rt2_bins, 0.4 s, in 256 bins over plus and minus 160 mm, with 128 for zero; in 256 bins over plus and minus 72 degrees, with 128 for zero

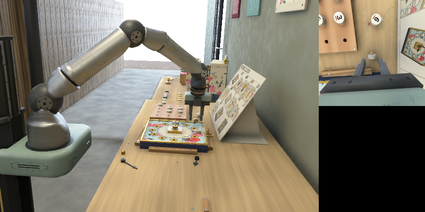R 580 344 35, 0 14 -99, 100 2 0, 37. Base. Camera 519 -937 453, -8 96 -28, 100 9 3

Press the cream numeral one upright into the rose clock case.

0 128 127 134 116 128 128 169 128 128 128
